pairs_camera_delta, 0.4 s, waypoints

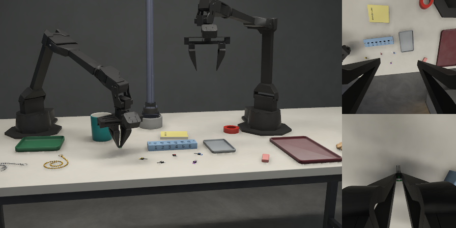R -174 103 1336, -5 94 35, 86 -13 49, 9. L 120 -157 1325, 2 98 22, 100 -1 -1, 66. Camera 1227, 0 -97 -24

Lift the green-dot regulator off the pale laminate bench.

R: position x=-2 y=+8 z=+16 rotation rx=+2.4 ry=-32.0 rz=-6.9 grip=-5 | L: position x=+0 y=+1 z=+0 rotation rx=-0.1 ry=+0.0 rz=+0.0
